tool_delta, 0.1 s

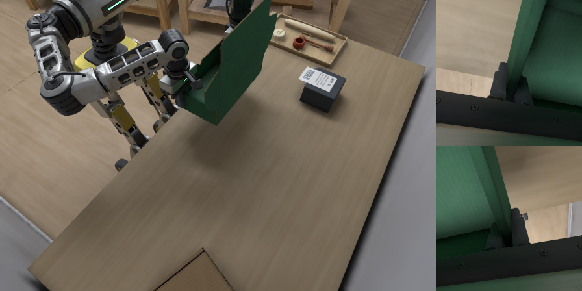R -111 673 594, 0 100 0, -57 0 -82, 10. L 68 670 800, 1 100 0, -55 0 -84, 9. Base. Camera 1696, 0 84 54, 100 0 0

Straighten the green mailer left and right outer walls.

R500500500500500501498 L499500500500500499497 B498500502
